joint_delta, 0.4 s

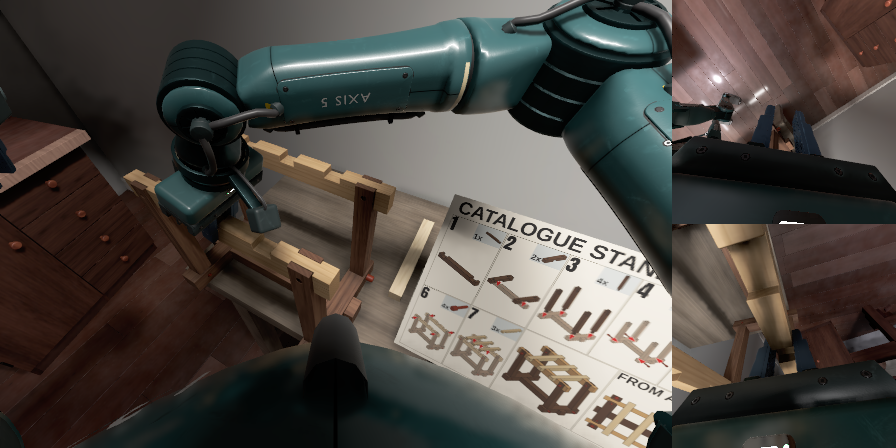R joints 103 -2 -92 95 -90 71 -140, 370 165 1057, 17 29 -94, -86 50 0, 24. L joints 115 72 -97 101 89 -116 130, 399 444 1128, -6 25 -97, 97 25 0, 26. Torso joints 423. Base. Head 0 48. Camera 108 0 1350, 67 0 -74, 0 -100 0

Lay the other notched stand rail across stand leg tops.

R499500498501498498502511 B500500500 E500499
